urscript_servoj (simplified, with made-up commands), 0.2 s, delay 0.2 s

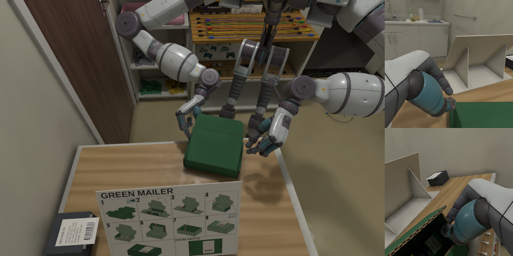R joints 76 53 -95 132 -15 -87 158, 617 -136 93, 67 43 -61, 61 -78 12, 0, tips 23 45 153, 25 65 155, 9 55 79. L joints 81 58 -81 135 11 -67 121, 630 98 170, 35 -50 -79, -91 -38 -15, 0, tips 22 -44 153, 24 -72 155, 9 -54 93. Torso joints 481. Base. Camera 1091 73 818, -56 -24 -79, -40 91 1
right: servoj([1.3257, 0.9331, -1.6498, 2.3007, -0.2632, -1.5172, 2.7646])
right: rq_move(255)
right: set_thumb([0.023, 0.045, 0.153])
right: set_index([0.025, 0.065, 0.155])
right: set_middle([0.009, 0.055, 0.079])
left: servoj([1.4061, 1.0168, -1.4064, 2.3530, 0.1842, -1.1760, 2.1088])
left: rq_move(255)
left: set_thumb([0.022, -0.044, 0.153])
left: set_index([0.024, -0.072, 0.155])
left: set_middle([0.009, -0.054, 0.093])
set_torso([0.481])
set_base([0.000, 0.000, 0.0000])

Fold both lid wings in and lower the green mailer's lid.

right: servoj([1.3301, 0.9371, -1.6497, 2.3032, -0.2555, -1.5077, 2.7578])
right: rq_move(254)
right: set_thumb([0.025, 0.073, 0.141])
right: set_index([0.031, 0.037, 0.141])
left: servoj([1.5903, 0.8789, -1.4594, 2.1808, 0.5429, -1.0294, 1.7557])
left: set_thumb([0.021, -0.050, 0.153])
left: set_index([0.025, -0.066, 0.155])
set_torso([0.480])
set_base([0.000, 0.000, -0.0003])
